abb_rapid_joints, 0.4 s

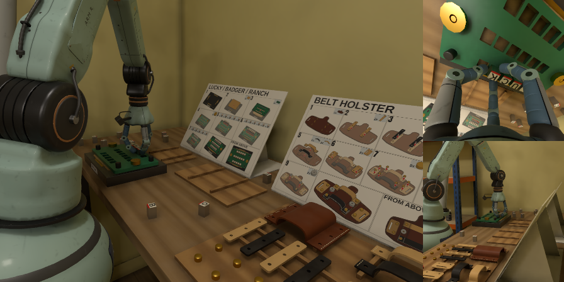R joints -45 18 122 -9 33 -36, 263 290 62, -1 2 -100, 2 100 2, 26, tips 0 -20 146, 18 10 147, -19 10 147. Torso joints 259. Base. Camera -66 -531 337, 59 76 -27, 80 -60 3
MoveAbsJ [-45.2,17.8,122.5,-9.2,33.2,-36.4], vmax, fine, tool0;
g_MoveTo 25.7;
Set_thumb [0.0,-19.9,146.2];
Set_index [18.4,10.1,147.2];
Set_middle [-19.0,10.5,147.2];
Set_torso [259.3];
Set_base [0.0,0.0,0.0];

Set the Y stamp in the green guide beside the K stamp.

MoveAbsJ [-45.4,16.0,122.1,-8.7,35.3,-36.7], vmax, fine, tool0;
g_MoveTo 26.2;
Set_thumb [0.0,-20.4,146.7];
Set_index [18.3,10.2,147.0];
Set_middle [-18.0,10.5,147.2];
Set_base [0.0,-0.1,0.0];
